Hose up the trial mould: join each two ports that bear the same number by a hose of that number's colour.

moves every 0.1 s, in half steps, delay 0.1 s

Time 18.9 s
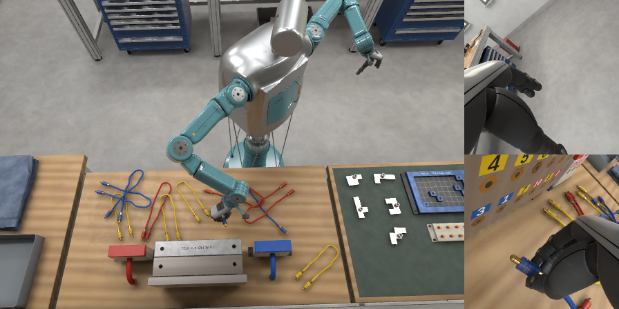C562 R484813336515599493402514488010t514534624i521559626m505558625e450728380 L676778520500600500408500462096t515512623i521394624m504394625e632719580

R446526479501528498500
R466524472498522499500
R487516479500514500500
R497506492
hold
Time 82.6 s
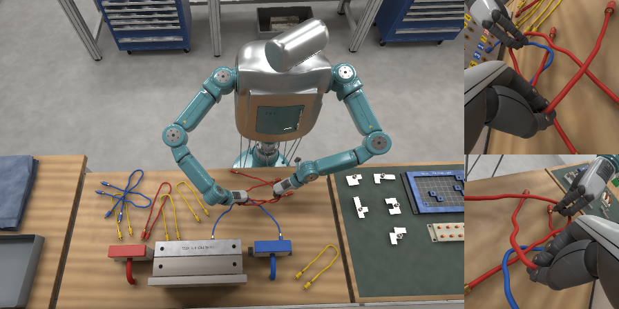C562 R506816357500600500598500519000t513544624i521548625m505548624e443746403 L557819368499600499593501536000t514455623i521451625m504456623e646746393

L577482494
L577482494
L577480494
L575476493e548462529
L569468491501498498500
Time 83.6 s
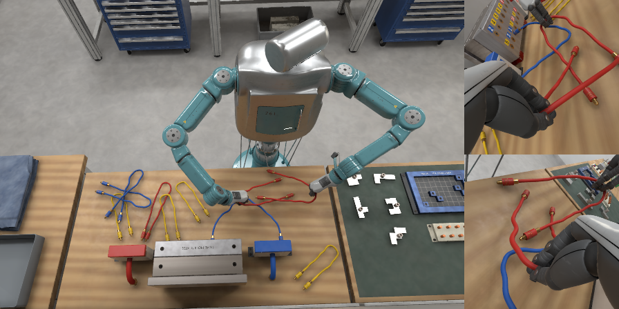C562 R506817357500600500598500519000t513544624i521548625m505548624e443746403 L591798362499600500590501543000t514455622i521450625m504457623e671729410

L509400478501484498500m501510494e506454507
L505400478500484500500e504452506
L505400478500484500500
L505400478500484500500
L503400477500484500500
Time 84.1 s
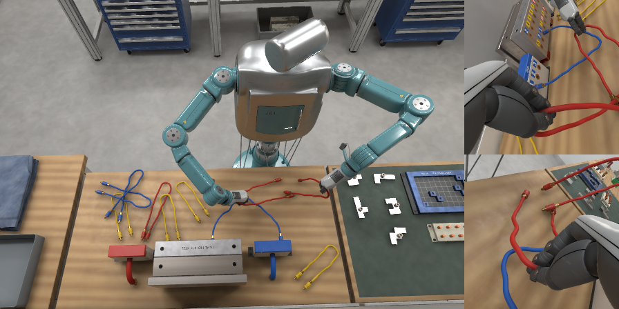C562 R506817357500600500598500519000t513544624i521548625m505548624e443746403 L593771356500600500583500556000t514454622i522450625m505457623e672718412

L503400477500484500500
L504408480502484501500e488456497
L503424484502488501500
L503446488500492500500
L501474494
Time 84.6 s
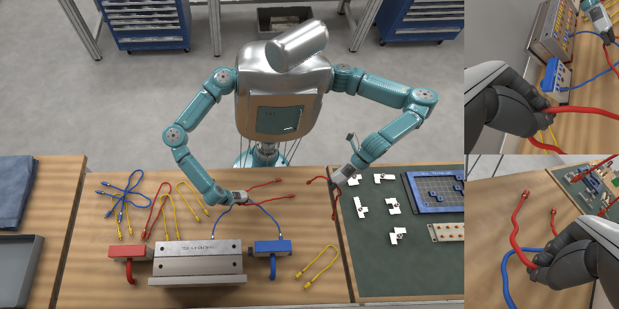C562 R506817357500600500598500519000t513544624i521548625m505548624e443746403 L594750352499600500576500565000t514454622i522450625m505457623e670709411

hold
hold
L500500500
hold
hold
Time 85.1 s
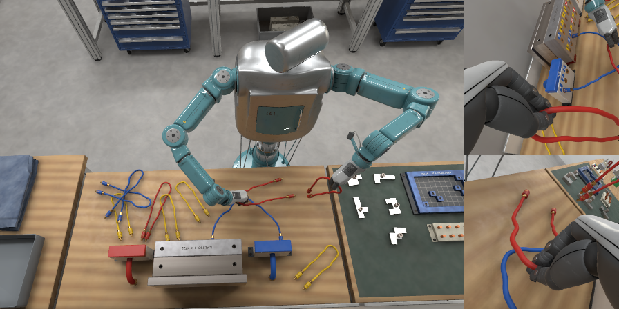C562 R506817357500600500598500519000t513544624i521548625m505548624e443746403 L594749352500600500575500566000t514454622i522450625m505457623e670708411

hold
hold
hold
L501498503
hold
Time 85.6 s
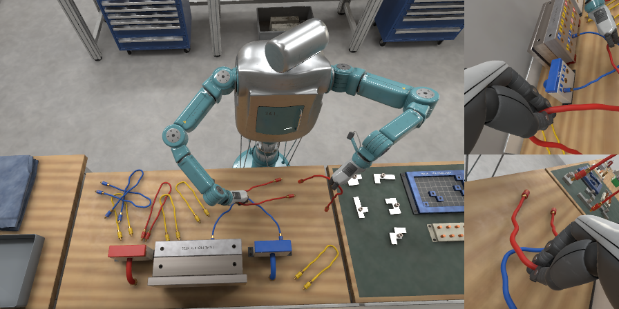C562 R506817357500600500598500519000t513544624i521548625m505548624e443746403 L594749352500600500575500566000t514454622i522450625m505457623e670708411

hold
hold
hold
hold
hold
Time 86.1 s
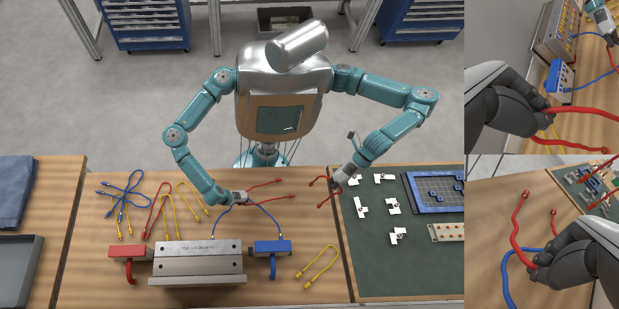C562 R506817357500600500598500519000t513544624i521548625m505548624e443746403 L594749352500600500575500566000t514454622i522450625m505457623e670708412

hold
hold
hold
hold
hold
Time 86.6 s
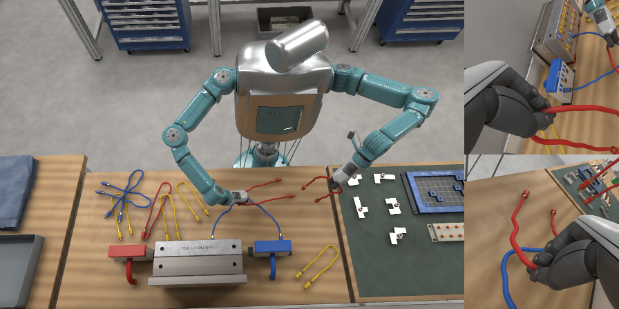C562 R506817357500600500598500519000t513544624i521548625m505548624e443746403 L594749352500600500575500566000t514454622i522450625m505457623e670708411

hold
hold
hold
hold
hold
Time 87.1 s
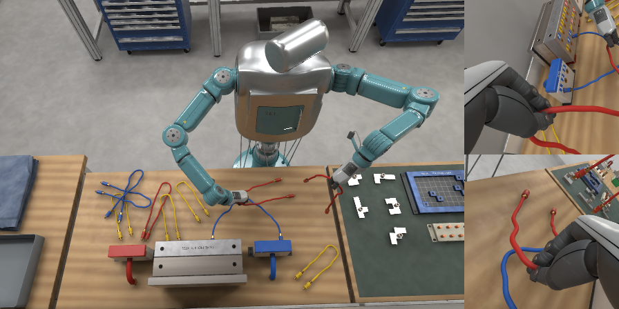C562 R506817357500600500598500519000t513544624i521548625m505548624e443746403 L594749352500600500575500566000t514454622i522450625m505457623e670708411

hold
hold
hold
hold
hold
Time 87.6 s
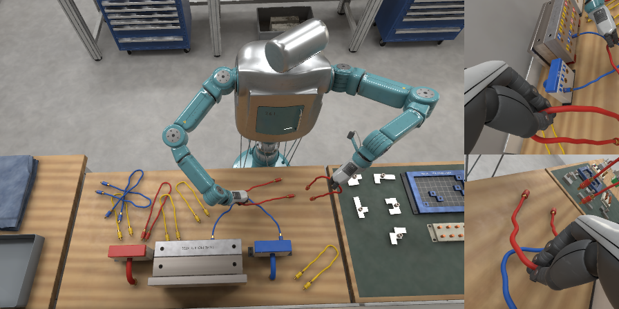C562 R506817357500600500598500519000t513544624i521548625m505548624e443746403 L594749352500600500575500566000t514454622i522450625m505457623e670708411

hold
hold
hold
hold
hold
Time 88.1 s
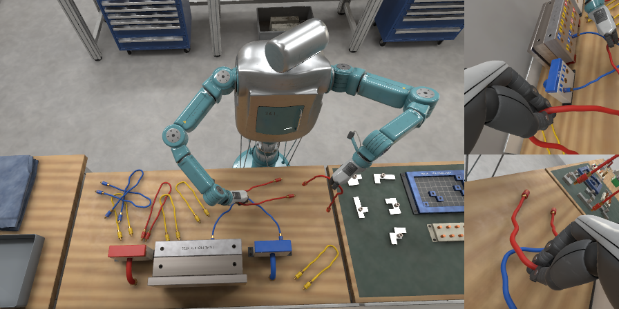C562 R506817357500600500598500519000t513544624i521548625m505548624e443746403 L594749352500600500575500566000t514454622i522450625m505457623e670708411

hold
hold
hold
hold
hold
